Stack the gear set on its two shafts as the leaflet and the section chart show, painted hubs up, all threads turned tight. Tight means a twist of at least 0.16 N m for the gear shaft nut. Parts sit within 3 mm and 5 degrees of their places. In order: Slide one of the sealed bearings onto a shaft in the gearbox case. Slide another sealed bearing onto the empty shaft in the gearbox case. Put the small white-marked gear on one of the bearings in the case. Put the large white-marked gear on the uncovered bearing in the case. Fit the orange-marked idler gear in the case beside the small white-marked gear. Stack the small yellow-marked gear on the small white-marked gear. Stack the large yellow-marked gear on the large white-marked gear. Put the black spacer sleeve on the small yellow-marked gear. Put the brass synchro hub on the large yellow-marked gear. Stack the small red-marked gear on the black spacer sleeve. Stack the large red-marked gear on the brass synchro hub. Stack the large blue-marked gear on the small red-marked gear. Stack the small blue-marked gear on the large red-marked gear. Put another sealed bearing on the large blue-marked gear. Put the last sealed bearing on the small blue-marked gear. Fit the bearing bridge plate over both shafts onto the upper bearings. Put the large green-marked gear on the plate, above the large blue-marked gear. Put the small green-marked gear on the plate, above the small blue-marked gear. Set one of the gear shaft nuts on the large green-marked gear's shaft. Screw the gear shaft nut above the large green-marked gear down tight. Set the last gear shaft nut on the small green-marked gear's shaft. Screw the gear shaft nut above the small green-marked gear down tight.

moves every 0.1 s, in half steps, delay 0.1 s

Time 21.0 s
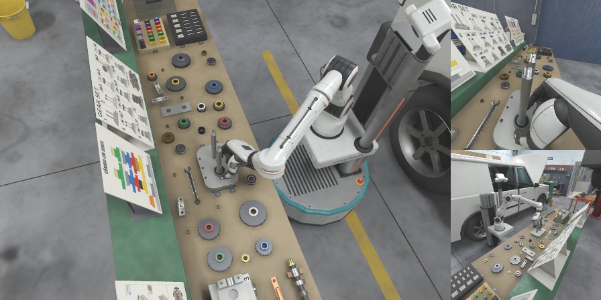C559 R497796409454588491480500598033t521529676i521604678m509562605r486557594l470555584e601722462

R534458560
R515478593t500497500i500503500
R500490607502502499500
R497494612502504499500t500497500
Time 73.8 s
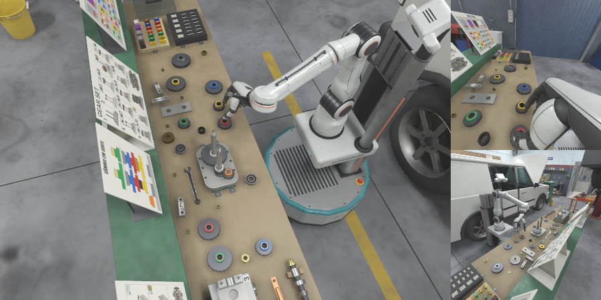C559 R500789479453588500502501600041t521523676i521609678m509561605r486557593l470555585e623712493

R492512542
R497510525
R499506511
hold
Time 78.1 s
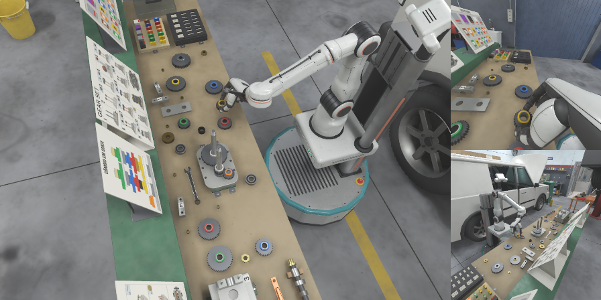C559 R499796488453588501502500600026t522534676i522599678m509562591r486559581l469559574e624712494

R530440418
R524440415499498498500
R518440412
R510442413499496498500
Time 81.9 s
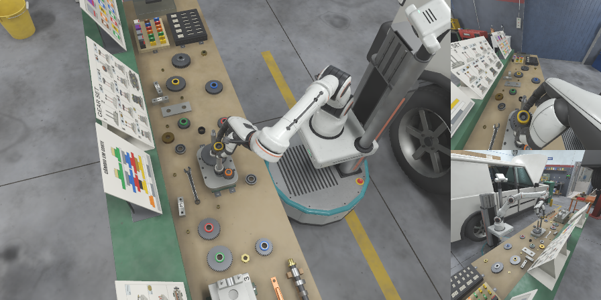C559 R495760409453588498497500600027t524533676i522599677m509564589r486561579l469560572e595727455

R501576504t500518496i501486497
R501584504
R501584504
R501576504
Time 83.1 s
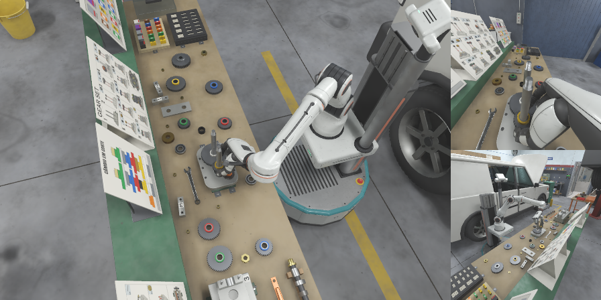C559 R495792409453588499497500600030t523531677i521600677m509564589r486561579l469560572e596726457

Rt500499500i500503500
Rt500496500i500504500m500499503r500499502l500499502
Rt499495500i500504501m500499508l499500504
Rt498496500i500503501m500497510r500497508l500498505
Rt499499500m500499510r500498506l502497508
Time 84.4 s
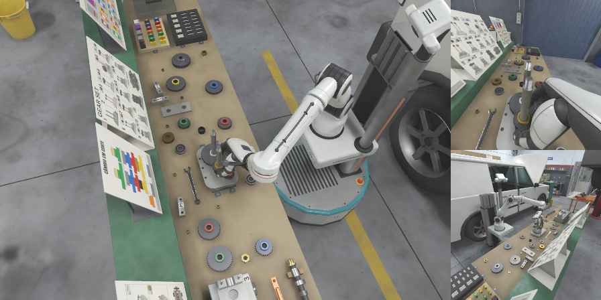C559 R495792409453588499497500600036t522526677i521607678m509561605r486558592l470556584e596726457

R529452505
R543446512
R537456547500498500500
R521476585500496500500t499498500i500502500
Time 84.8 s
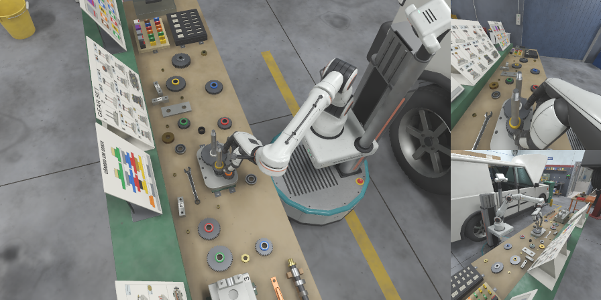C559 R502782411453588498497500600036t522526677i521607678m509561605r486557594l470555585e600723460

R503492604500494500500t499492500i500508500
R493500605500494500500t500487500i500513500
R484506606502496499500t500483500i500517500
R479508606502496499500t500484500i500515500
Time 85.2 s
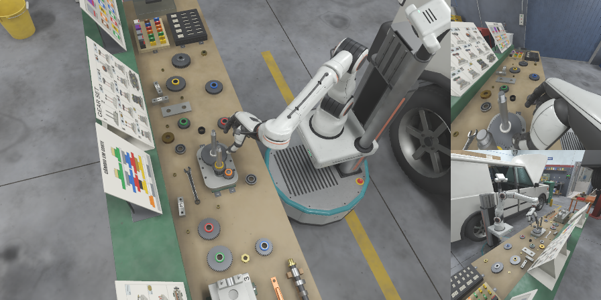C559 R502780433453588495492501600051t521517677i521617678m509561605r486557594l470555585e610715476

R472508603502494499500i500510500
R468506602502492499500
R464508600503494500500
R458508599501494502500
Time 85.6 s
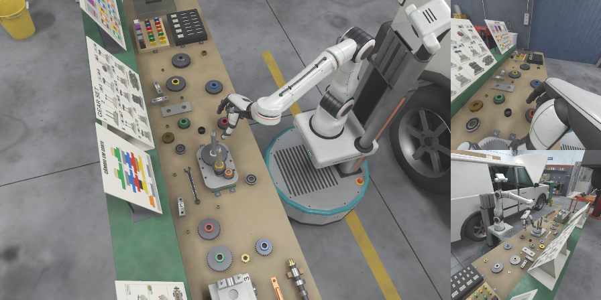C559 R496783455454588492486501599071t521504677i521629678m509561605r486557594l470555585e617712487

R454508597501492502500
R451506597501492502500
R449508594501494502500
R446506590501494502500
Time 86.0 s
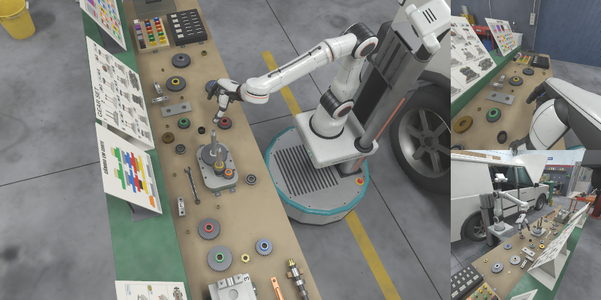C559 R486785476455588489479501598071t521503677i521630678m509561605r486557594l470555585e620712492

R443508593503492500500
R442506591502492503500
R441506590502494503500
R441506587501496502500
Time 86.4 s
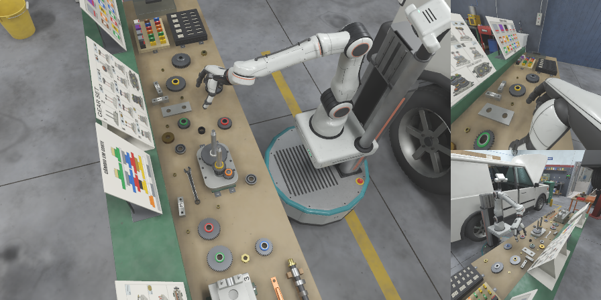C559 R474787496456589486473501596071t521503677i521630678m509561605r486557594l470555585e617712492

R440508588501496502500
R438508587502494503500
R439506581
R440506570502498503500
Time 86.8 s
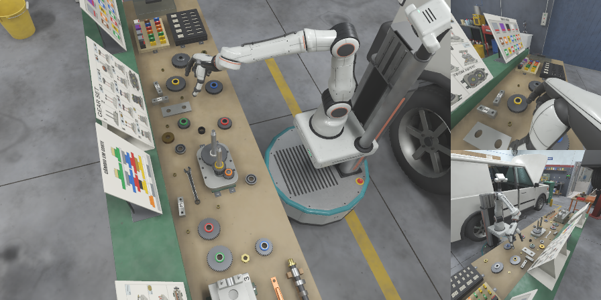C559 R461789515457589484468501595071t521503677i521630678m509561605r486557594l470555585e607714494

R447508549
R454512529
R471514512
R488516504
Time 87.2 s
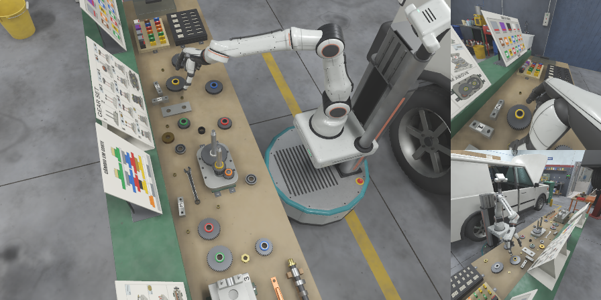C559 R450791524456589484467501594071t521503677i521630678m509561605r486557594l470555585e596717496

R498508501
R500502500
hold
hold
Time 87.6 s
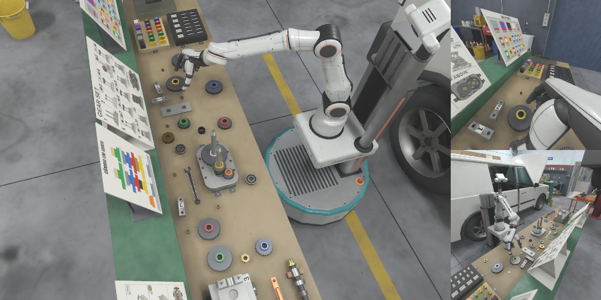C559 R449793524456588485468500595071t521503677i521630678m509561605r486557594l470555585e594718497

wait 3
R503498498
hold
R502498499
hold
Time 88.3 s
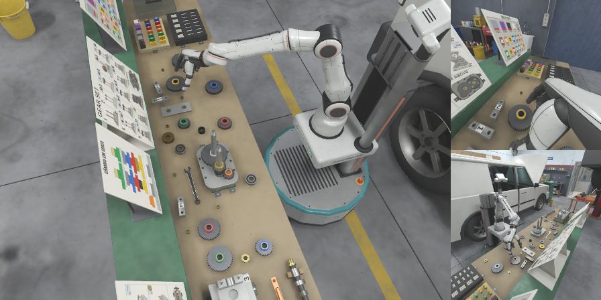C559 R449793524456588485468500595071t521503677i521630678m509561605r486557594l470555585e594717496

hold
R493508511t500502500i500498500
R483518521t500504500
R475536527t501509501i501492501m500500497r500501497l500501497
R474544531t500502500i500499500m499500500r500501500l500501500
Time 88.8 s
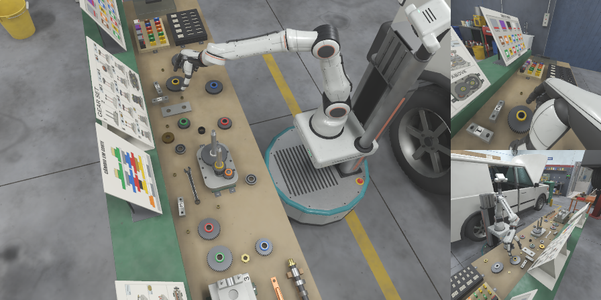C559 R447796526456588485468500595069t521505677i521628678m509561605r486557594l470555585e591719497

R481548525t500498500r500500501l500500501
R490544513m500500502
R497534505
R501520502
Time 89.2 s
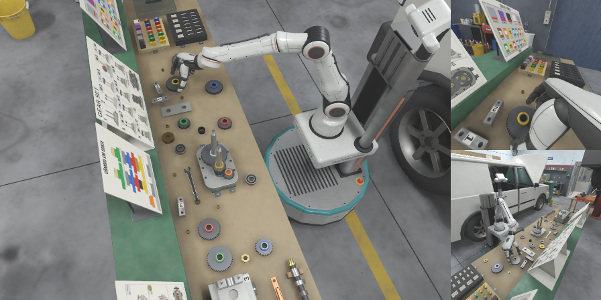C559 R443806531456588484467501595067t521506677i521627678m508561605r486557594l469555585e584722499

R503506500
R503504500500500500500
hold
hold
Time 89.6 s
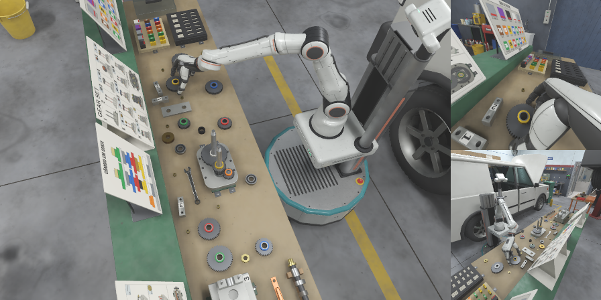C559 R442809532456588484467500595068t522505677i521627678m509561605r486557594l469555585e584722499

Rt499505500i500496500
Rt499511500i500490500
Ri500489500
Rt499511500i500489500
Rt499503500i500496500l501500499
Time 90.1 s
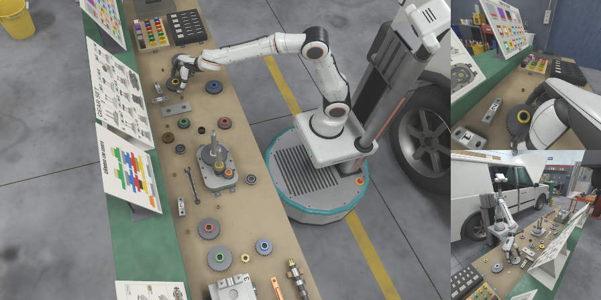C559 R442808532455588484467500595057t523513677i522620678m509561605r486557594l469555585e584722499

Rt500514499i501485499m500500496r500501496l501501497
Rt500526498i502474498m500499495r500500496l501501496
Rt500529497i502470497r500500496
Rt500532496i502468496m500500495r500500496l501501496
R502500499i502468496m500500495r500500496
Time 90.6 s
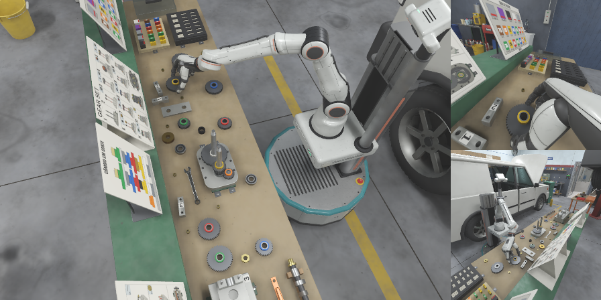C559 R442809532455588484467500595055t523514677i522619678m509561600r486557590l470556581e584722499

R502494499r500500496l501501497
R504484499m500500496r499501496l500500497
R505466496m500500496r499501496l500500497
R505446491t502532496m500500496r500501496l500501497
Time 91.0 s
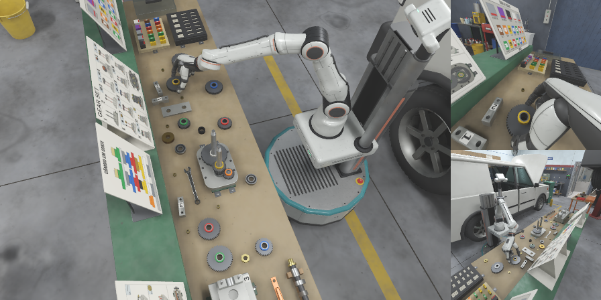C559 R443808531456589484468501595054t521514677i521618678m509561594r486558585l470557577e584722499

R511436479501498502500t504532496m500501497r500501497l500501497
R523438459500496500500
R531442440500492500500m500502498r499502498l500501498
R537440428500486500500
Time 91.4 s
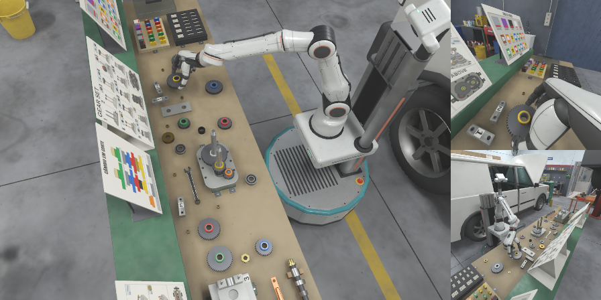C559 R446796525456588484466500594055t521514677i521618678m509562591r486558581l469558573e589719497

R539440421500484500500
R541438417500482500500m500501499r500502499
R543438415499478498500
R543438415497476500500
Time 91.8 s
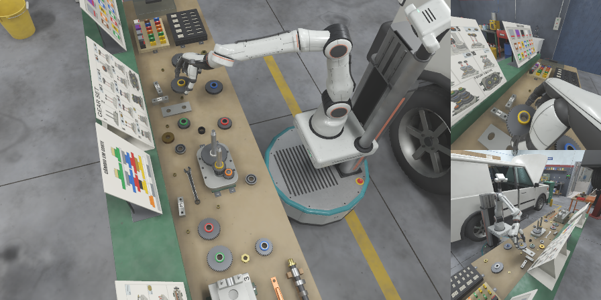C559 R454784507458588479455499589056t521514677i521618678m509564589r486561580l469559572e601715494

R543440415497476500500
R543442415499474498500
R542442414499472498500
R542442414497474500500
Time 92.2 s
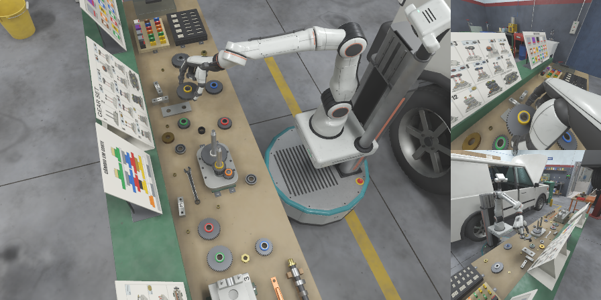C559 R463772487462588472439499579056t521514677i521618678m509564589r486561579l469559572e612713493

R543444413497474500500
R543446413499474498500
R544448410499474498500
R542452408497474500500
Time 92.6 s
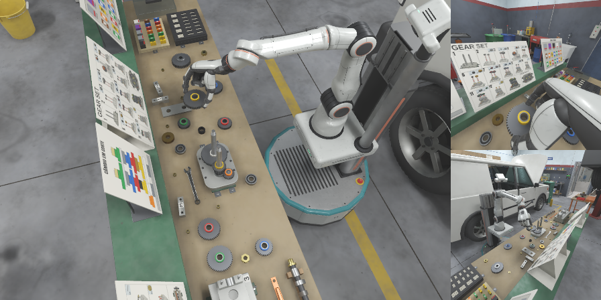C559 R472761467469589466426500567056t521514677i521618678m509564589r486561579l469559572e620712493

R544456410497476500500
R545456409497480500500
R544460410497482500500
R540468412497484500500
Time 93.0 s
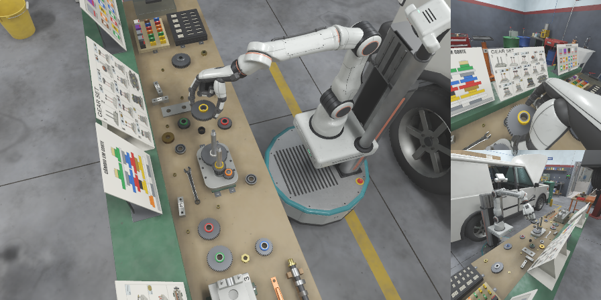C559 R481753446474588461416500554056t521514677i521618678m509564589r486561579l469559572e624712494

R538474422497486500500
R533480436
R524490453
R515498470
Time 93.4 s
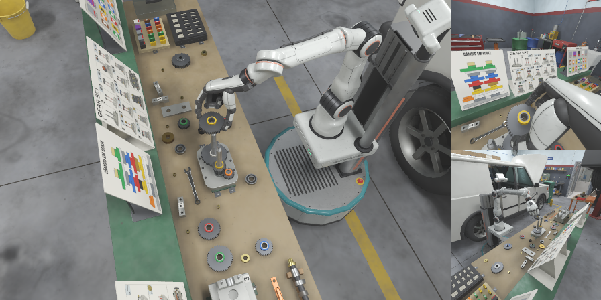C559 R489749430477588459412500548056t522514677i521618678m509564589r486561579l469559572e624712493

R507502487
R503498498500498500500
hold
R502494503
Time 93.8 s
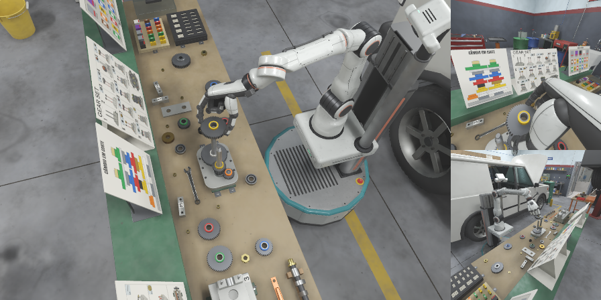C559 R490750426478588459412500548056t522514677i521618678m509564589r486561579l469559572e624712493

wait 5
R501494504
hold
hold
R502494503
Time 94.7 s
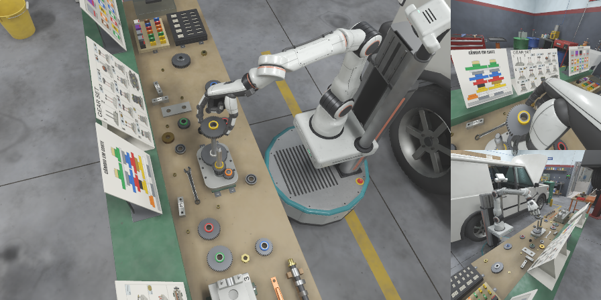C559 R490750427478588459412500547056t522514677i521618678m509564589r486561579l469559572e624712493

hold
R502496503
R501504502
R500512503
R500514503
R501514502
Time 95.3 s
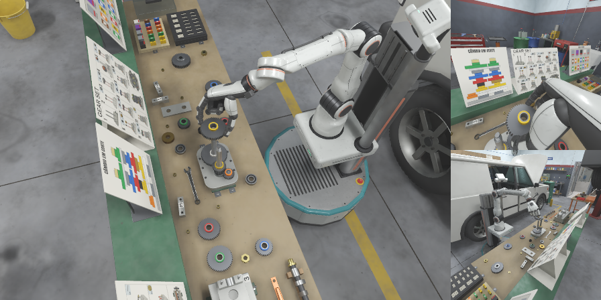C559 R489753427478588459412500547056t522514677i521618678m509564589r486561579l469559572e624712493

R501516502
R502518503
R502516503
R502516503
